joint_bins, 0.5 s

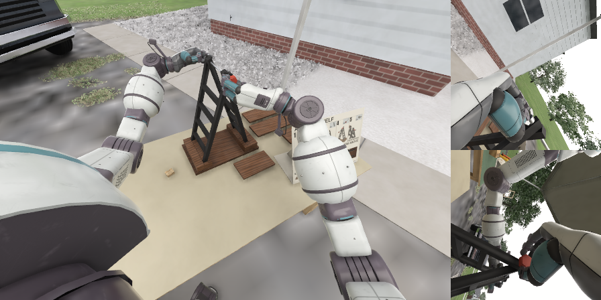R joints 57 5 -41 100 104 -45 -127, 624 317 1187, 49 87 -2, -81 47 35, 27, tips 21 34 152, 35 79 154, 9 82 154. L joints 50 41 15 67 116 -77 24, 758 526 1180, 4 -99 10, -100 -4 3, 0, tips 30 -54 100, 26 -60 154, 8 -54 93. Torso joints 507. Base. Head 34 50. Camera 163 43 1472, 53 35 -77, 55 -83 0

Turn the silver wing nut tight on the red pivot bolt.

128 128 128 128 128 128 128 25 128 128 128 128 128 128 128 128 128 115 134 139 138 134 124 133 0 128 128 128 128 128 128 128 128 128 128 128 128 128 128 128
